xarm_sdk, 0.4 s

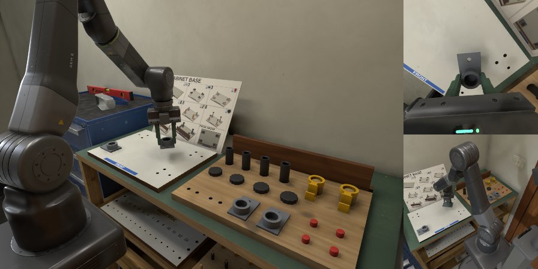R 484 67 91, 0 -1 -100, 76 -65 0, 43. Base. Camera -50 -575 443, 69 61 -37, 65 -76 -4
arm.set_servo_cartesian([484.1, 66.9, 91.2, 179.9, 0.3, 49.7])
arm.set_gripper_position(330)
base.move(0.0, 0.0, 0.0)

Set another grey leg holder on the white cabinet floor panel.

arm.set_servo_cartesian([522.0, 181.3, 96.1, 180.1, -0.2, 68.0])
arm.set_gripper_position(255)
base.move(-0.1, 0.3, 0.0)
